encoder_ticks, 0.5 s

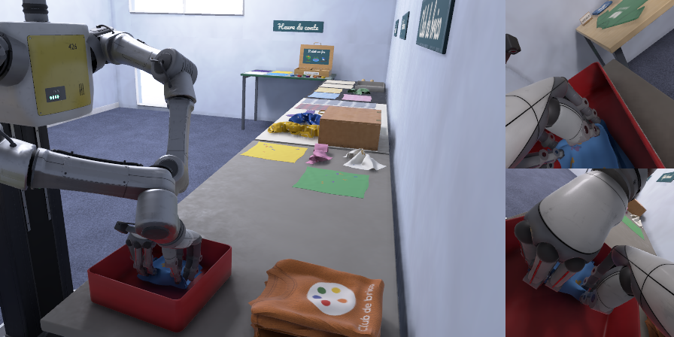R joints 52 53 -64 80 110 -57 -69, 637 -258 42, 0 2 -100, -1 100 2, 0, tips 17 39 135, 25 55 136, 5 53 136, -11 51 132. L joints 93 -4 -133 63 30 12 77, 547 -268 43, 0 -1 -100, -1 100 -1, 0, tips 16 -38 135, 26 -53 135, 6 -54 136, -11 -51 132. Torso joints 781. Base. Camera 1042 -972 586, -30 90 -33, 95 32 3
2636,2648,1318,2962,3301,1402,1259,0,17,39,135,25,55,136,5,53,136,-11,51,132,3103,2007,535,2769,2390,2189,2925,0,16,-38,135,26,-53,135,6,-54,136,-11,-51,132,781,0,0,2048

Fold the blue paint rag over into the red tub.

2631,2655,1317,2926,3327,1389,1210,0,21,72,119,20,35,127,6,41,130,-11,51,132,3081,1954,511,2669,2341,2231,3003,0,21,-73,119,20,-35,126,5,-43,130,-11,-51,132,781,0,0,2048
